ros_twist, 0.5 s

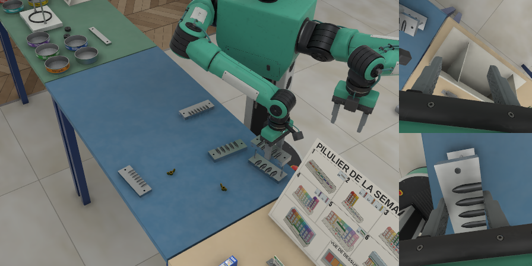R 478 248 99, 0 0 -100, 96 -28 0, 48. L 481 450 320, 0 0 -100, 0 100 0, 66. Camera 1559 564 1187, -64 -36 -68, -50 87 1

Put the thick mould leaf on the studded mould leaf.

right_twist: {linear: {x: 0.000, y: 0.000, z: -0.007}, angular: {x: 0.00, y: 0.00, z: 0.00}}
right_gripper: {position: 0.035}
left_twist: {linear: {x: 0.000, y: 0.000, z: 0.000}, angular: {x: 0.00, y: 0.00, z: 0.00}}
left_gripper: {position: 0.066}
